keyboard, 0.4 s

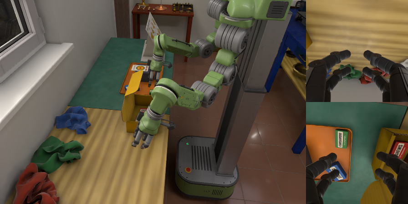R 12 745 1142, -17 98 -1, 2 -1 -100, 74, tips 18 -45 146, 18 45 147, -18 45 146, -18 -45 146. L -39 653 588, -35 93 4, -11 1 -99, 23, tips 19 20 147, 18 -20 146, -18 -20 147, -18 20 146. Base. Camera 877, 1 62 78, 100 -2 0

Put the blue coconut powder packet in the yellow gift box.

R> a53 r2 w64 q8
